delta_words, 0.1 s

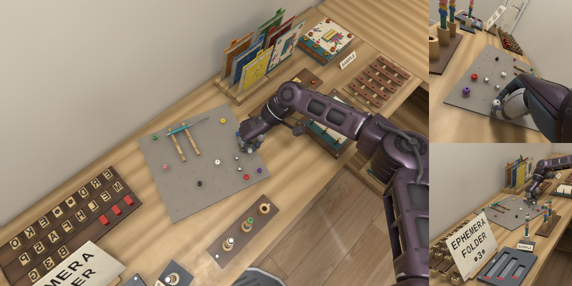R 122 713 324, 4 98 -20, -98 0 -22, 4, tips 13 28 105, 13 52 106, 5 37 59, -9 33 53, -18 33 47. Camera 737, 3 90 43, 100 -3 0

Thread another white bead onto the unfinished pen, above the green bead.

R left 5 up 32 near 18 ccw 2 close 4t501505499i501495499m500500499r500501499l500501499
